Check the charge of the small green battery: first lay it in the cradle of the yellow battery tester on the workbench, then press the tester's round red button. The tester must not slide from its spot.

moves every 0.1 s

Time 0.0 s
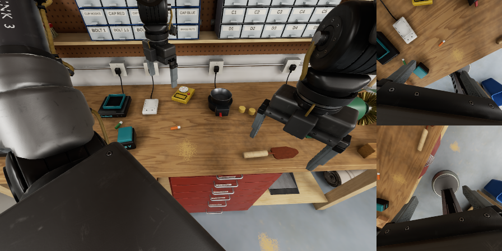C547 R550571298500600500573500432110e570474238 L478578379500600500573500432110e428491344

hold
R500501500 L500501500
R500506500e500506500 L500506500e500506500
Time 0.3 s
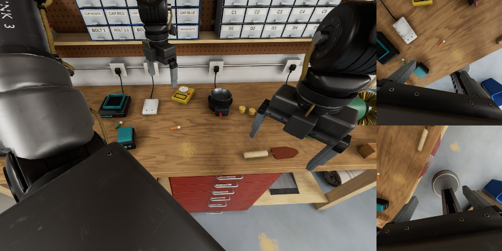C547 R550571298500600500573500432110e570474238 L478578379500600500573500432110e428491344

R500512500e500513500 L500512500e500513500
R500518500e500519499 L500519500e500519499
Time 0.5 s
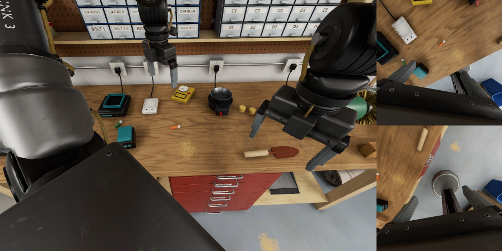C547 R550571298500600500573500432110e570474239 L478578379500600500573500432110e428491344

R500523500e500522500 L500523500e500522500
R501528500e501525502 L500528500e500525502
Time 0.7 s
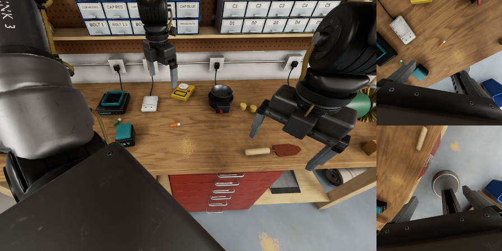C547 R550572298500600500573500432110e570474238 L478578379500600500573500432110e428491344

R501528500e501524502 L500527500e500525502
R500525500e501524501 L500525499e500524501
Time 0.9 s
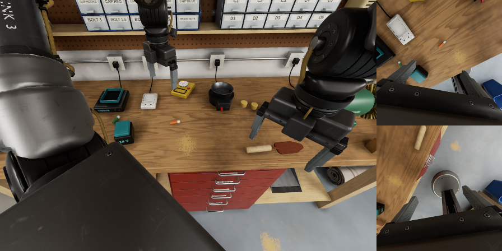C547 R550573298500600500573500432110e570474239 L478579379500600500573500432110e428491345

R500522499e500523500 L500522499e500523500
R500522499e500523500 L500522499e500523500
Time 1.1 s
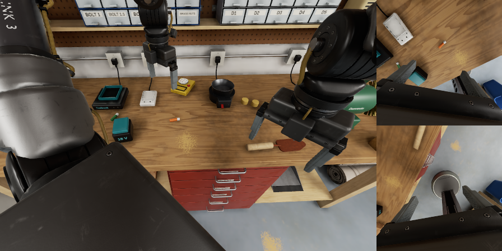C547 R550573298500600500573500432110e570474239 L478580379500600500573500432110e428491345

R500522499e500522500 L500522500e500523500
R500521500e500522500 L500521500e500522500
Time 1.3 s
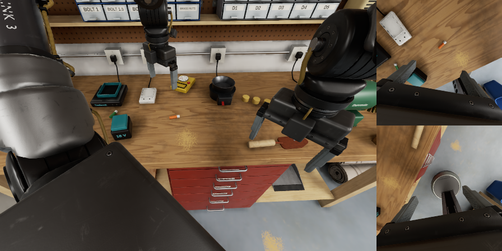C547 R550573298500600500573500432110e571474239 L478580379500600500573500432110e428492345

R500521500e500522500 L500521500e500522500
R500522500e500522500 L500521500e500522500
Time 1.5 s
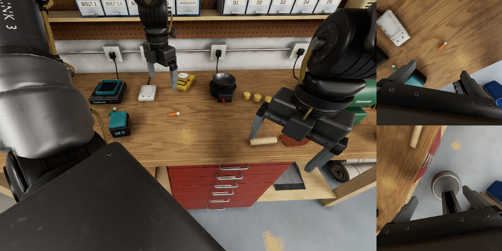C547 R550573298500600500573500432110e571474239 L478579379500600500573500432110e428492345

R500522499e500522500 L500522499e500522500
R500521500e500521500 L500521500e500521500
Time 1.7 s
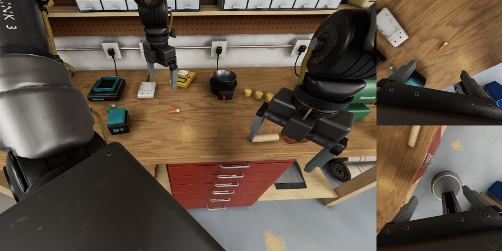C547 R550573298500600500573500432110e571474239 L478579379500600500573500432110e428492345

R500521500e500521500 L500521500e500521500
R500521500e500521500 L500521500e500521500
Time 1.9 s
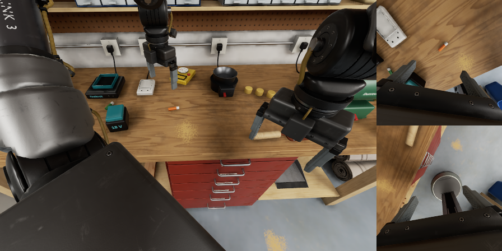C547 R550573298500600500573500432110e571474239 L478580379500600500573500432110e428492345

R500521499e500521499 L500520499e500521500
R500520499e500521499 L500520499e500521499
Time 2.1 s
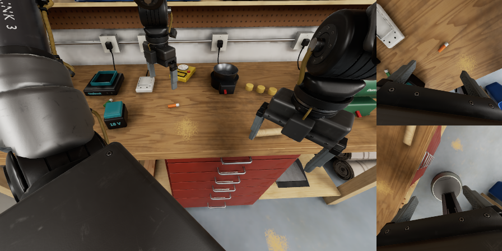C547 R550573298500600500573500432110e571474239 L478580379500600500573500432110e428492345

R500517500e499520498 L501517500e501520498
R500512500e499517497 L501513500e501516497
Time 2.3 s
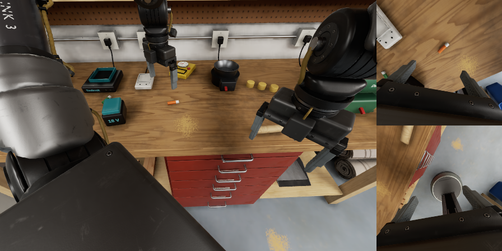C547 R550572298500600500573500432110e570474239 L478579379500600500573500432110e428491344

R500506500e499509497 L500506500
hold
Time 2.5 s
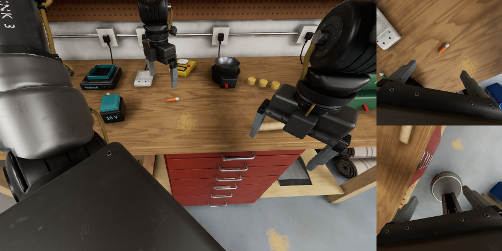C547 R550571298500600500573500432110e570473238 L478578379500600500573500432110e428491344

hold
hold
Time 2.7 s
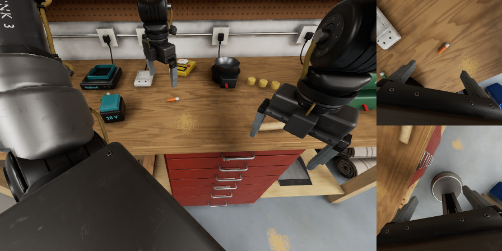C547 R550571298500600500573500432110e570473238 L478577379500600500573500432110e428491344

hold
hold
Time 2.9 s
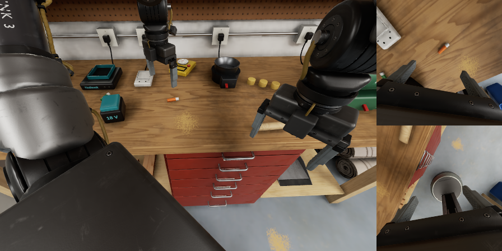C547 R550571298500600500573500432110e570473238 L478578379500600500573500432110e428491344

L487501502500498500493
L472501505499495500485
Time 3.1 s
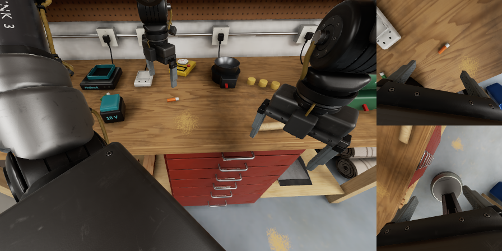C547 R550571298500600500573500432110e570473238 L476578380500600500574500433110e426491344

L456501508498493501500
R499500500 L447501509498492501490
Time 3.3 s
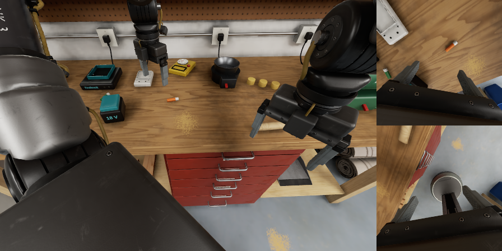C547 R550571298500600500573500432110e570474238 L468578381500600499577499436095e421493343

L443502510498491501500e473505488
L442502510498490502492e479500486
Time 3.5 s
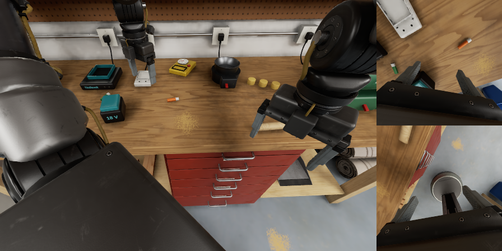C547 R550571298500600500573500432110e570474238 L457578383500600497581498441089e415494340

L442502510498490502500e484499488
L442504509498491502493e489497489
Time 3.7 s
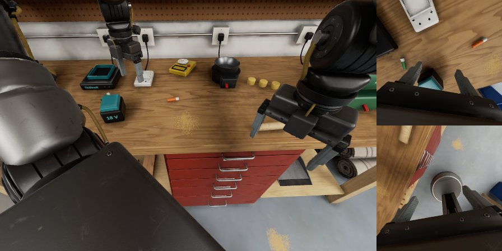C547 R550571298500600500573500432110e570474238 L445579386499600495585498447081e411494338

L442508509498491502500e491500493
L442511509498490503500
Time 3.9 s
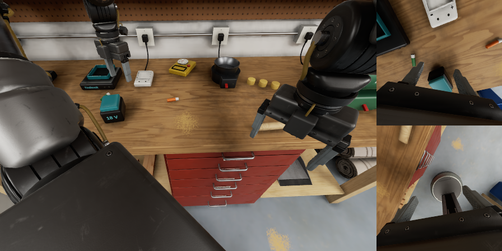C547 R550571298500600500573500432110e570474238 L434580387499600494588498452074e409494336

L446517508498490502500
L450522507498491502500
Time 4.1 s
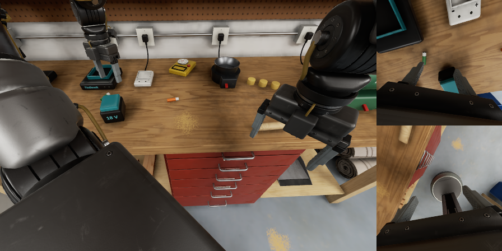C547 R550571298500600500573500432110e570474238 L423583389498600492591499459074e407496336

L462524505499493502500
L474521502499495502500
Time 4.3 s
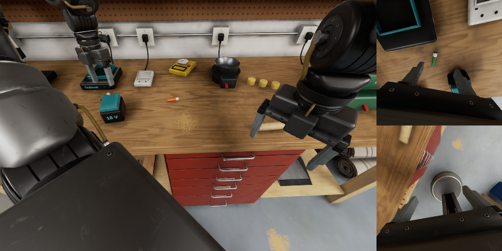C547 R550571298500600500573500432110e570474238 L414588390498600491593499463074e404500337

L488513500
L497505500500499501500
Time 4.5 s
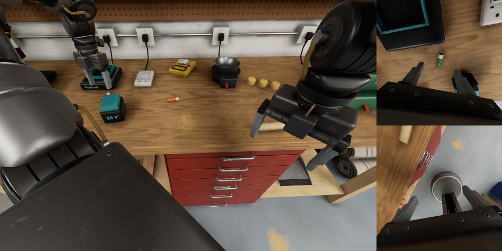C547 R550571298500600500573500432110e570474238 L411591390497599490594499465074e403502338

L501500500
hold
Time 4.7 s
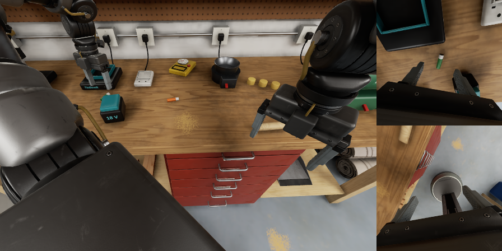C547 R550571298500600500573500432110e570474238 L411592391497599490594500466074e403502338

hold
L500514499500500500460
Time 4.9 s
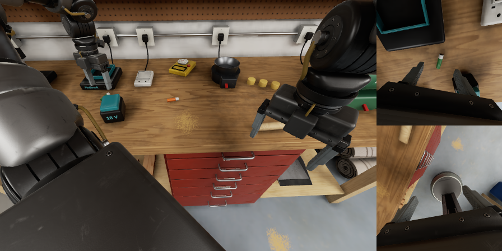C547 R550571298500600500573500432110e570474238 L411591391497599490594500466074e403502338

L500527497500499500500
L500531496
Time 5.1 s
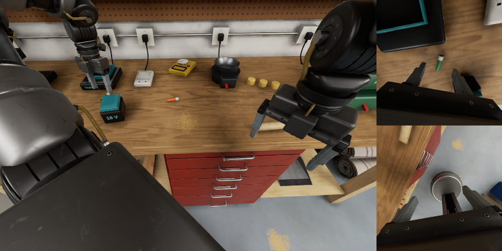C547 R550571298500600500573500432110e570474238 L411596390497599490594500466057e401505339

L499523498
L500514499
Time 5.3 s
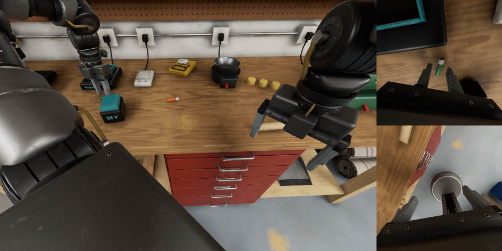C547 R550571298500600500573500432110e570474238 L411602389497599490594500466034e400508340

L500508499
hold
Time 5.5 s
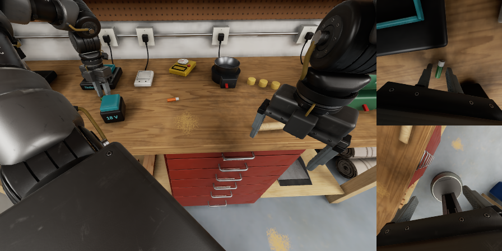C547 R550571298500600500573500432110e570474238 L411604389497599490594500466034e399510340

hold
hold
L500500499500500500466
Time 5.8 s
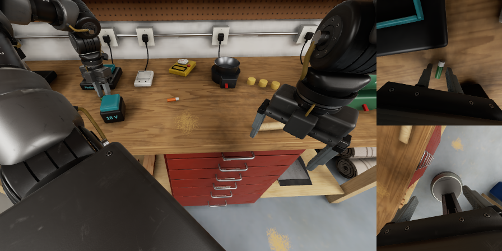C547 R550571298500600500573500432110e570474238 L411604389497599490594500466034e399510340

hold
hold
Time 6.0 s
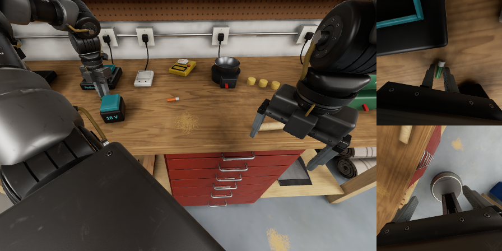C547 R550571298500600500573500432110e570474238 L411604389497599490594500466015e399510340

hold
hold
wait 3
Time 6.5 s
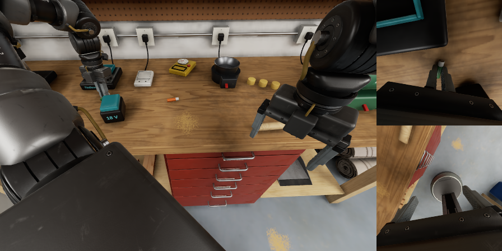C547 R550571298500600500573500432110e570474238 L411604389497599490594500466011e399510340

L503487503500501500500
L508473506501503500500
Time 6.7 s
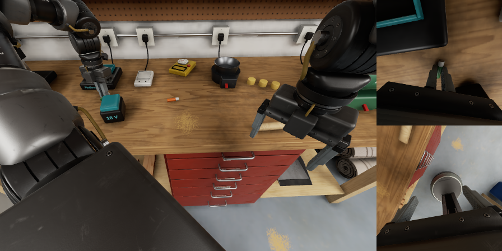C547 R550571298500600500573500432110e570474238 L411603390497599490594500466011e400509340

L517461512503512499500
L525459517504521498500e525471498
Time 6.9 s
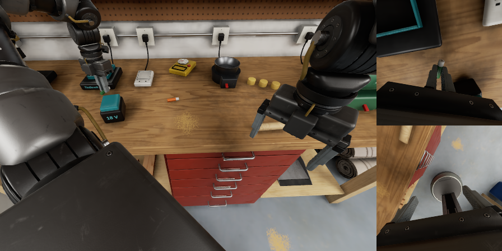C547 R550571298500600500573500432110e570474238 L414595392497600492592500460011e403504339

L535465525505527498500
L542477530506528498500
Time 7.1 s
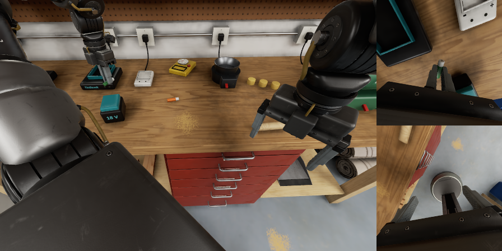C547 R550571298500600500573500432110e570474238 L420587397497600496583500444011e409499340

L546490533506529498500
L548497535506529499500
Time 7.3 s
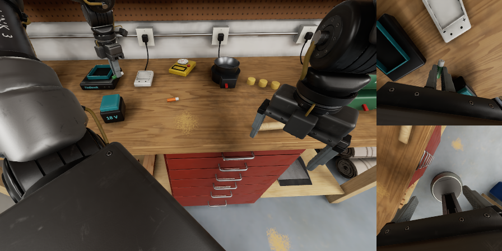C547 R550571298500600500573500432110e570474238 L430585403497600500570502429011e415497343

L549500534506529500500
L549499534507529500500
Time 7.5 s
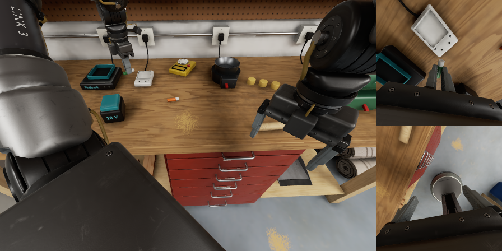C547 R550571298500600500573500432110e570473238 L440585410498600504554505416011e424496347

L548499533507528501500
L549499534507529502500
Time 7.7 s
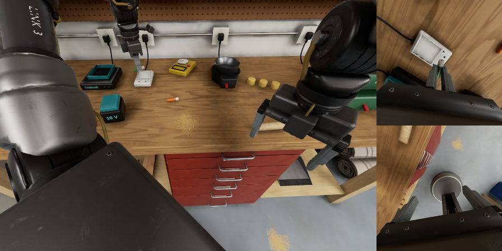C547 R550571298500600500573500432110e570474238 L449585416499600509536509407011e431497350

L549500535507529502500
L549500535507529503500
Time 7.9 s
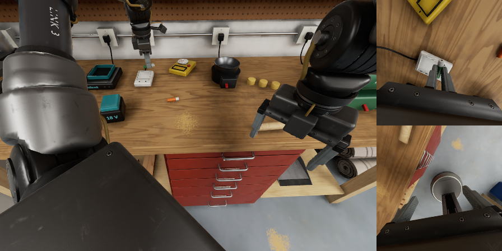C547 R550571298500600500573500432110e570474238 L459585423499599514516514402011e440497353

L548500534507528504500e538514515
L548500534508528504500e537517515
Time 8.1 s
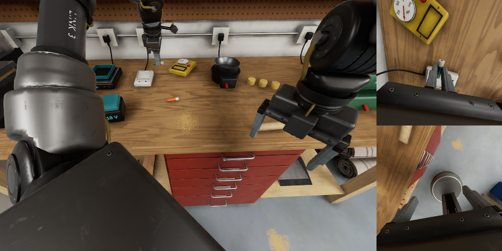C547 R550571298500600500573500432110e570474238 L469585430500598518496518402011e449500356

L546502534507527505500e540519513
L545503533507526505500e542520512
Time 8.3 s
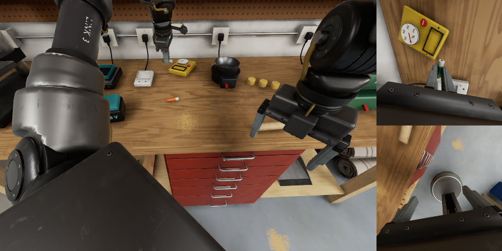C547 R550571298500600500573500432110e570474238 L479585436500597523477522405011e457504359

L538503527506519504500e533525512
L527503519504510502500e522528512
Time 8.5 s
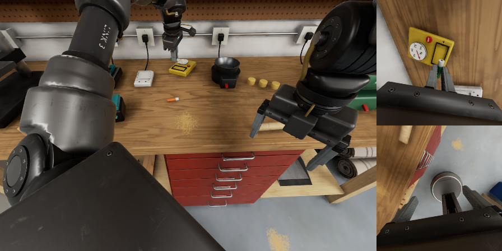C547 R550571298500600500573500432110e570474238 L487586442501596526462525411011e464509361

L513502510e512520508
hold
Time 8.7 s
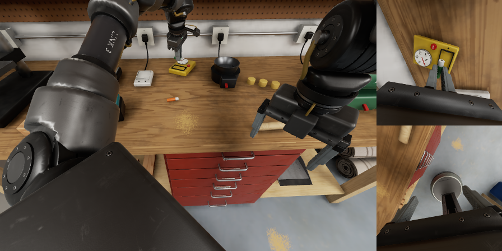C547 R550571298500600500573500432110e570473238 L491587445501596528460526412011e467513363

L499499500500500500500
hold
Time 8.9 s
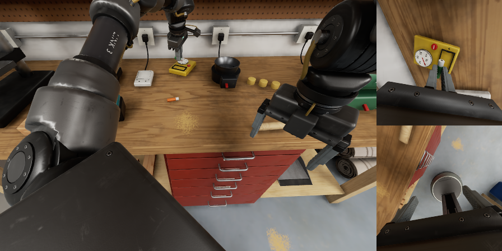C547 R550571298500600500573500432110e570473238 L491587445501596528460526412011e468514363

hold
L501509500
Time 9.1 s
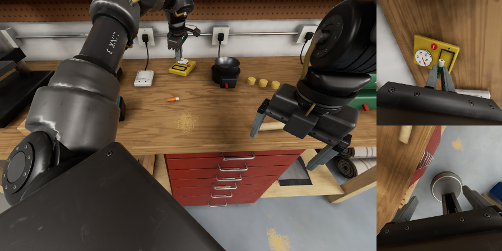C547 R550571298500600500573500432110e570473238 L491586445501596528460526412011e467514364

L501519499
L501523499
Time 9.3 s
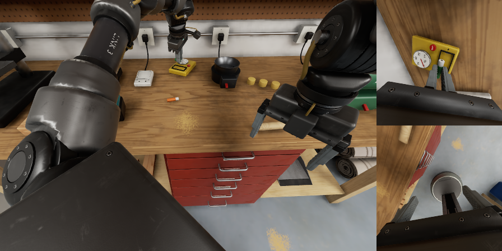C547 R550571298500600500573500432110e570473238 L491590445501596528460526412011e467515364

L500519500
L500513500
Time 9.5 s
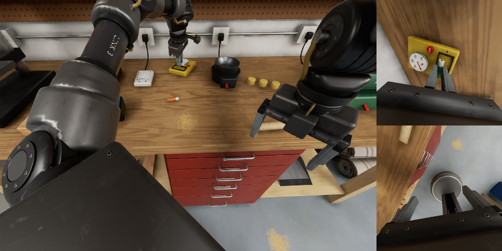C547 R550571298500600500573500432110e570473238 L491594445501596528460526412011e467517365

L500508500
hold
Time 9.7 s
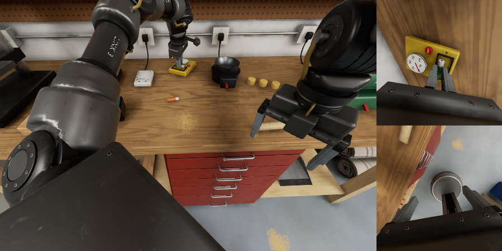C547 R550571298500600500573500432110e570473238 L491596445501596528460526412011e466518365

L500501499500500500510
L500500499500500500506
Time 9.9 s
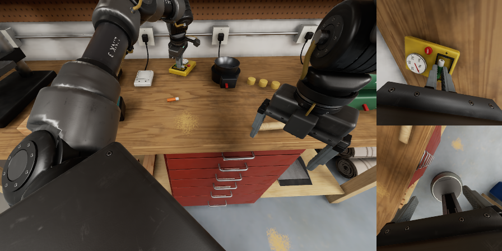C547 R550571298500600500573500432110e570473238 L491596445501596528460526412011e466518365

hold
hold
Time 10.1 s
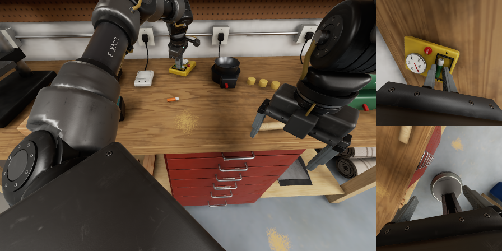C547 R550571298500600500573500432110e570473238 L491596445501596528460526412017e466518365

hold
hold
L501491499501500500500
